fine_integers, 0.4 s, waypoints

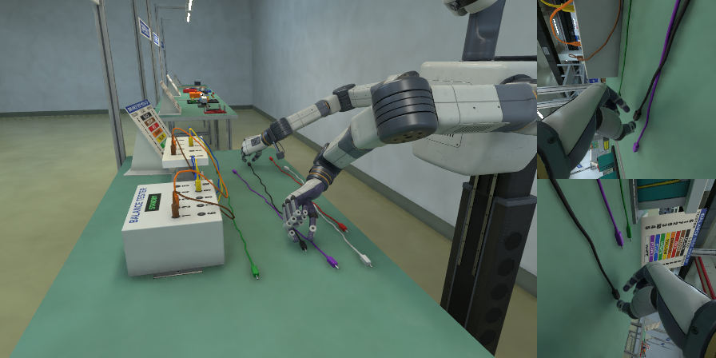R 528 -619 29, 0 -71 -71, 100 0 0, 10, tips 15 29 125, 15 65 126, 7 43 74, -10 40 66, -21 39 60. L 531 77 28, 6 70 -71, -100 8 0, 11, tips 15 -28 124, 15 -65 125, 6 -43 74, -10 -40 66, -22 -39 60. Camera 781 760 421, -22 -92 -33, -97 24 0
52785,-61865,2863,17548,17616,-7270,1021,1499,2867,12461,1507,6467,12550,651,4310,7421,-970,3990,6619,-2132,3891,5953,53053,7686,2794,-16831,18208,6908,1059,1478,-2846,12424,1501,-6491,12523,629,-4319,7401,-1017,-4002,6634,-2153,-3924,5984

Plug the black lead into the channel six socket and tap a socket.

52869,-61798,1328,17560,17557,-7302,194,1499,3467,12461,1607,5967,12550,642,4387,7389,-975,4003,6564,-2074,3871,5915,53064,7765,1253,-16818,18205,6885,380,1478,-3346,12424,1501,-6091,12523,621,-4316,7408,-1018,-4011,6582,-2128,-3901,5944
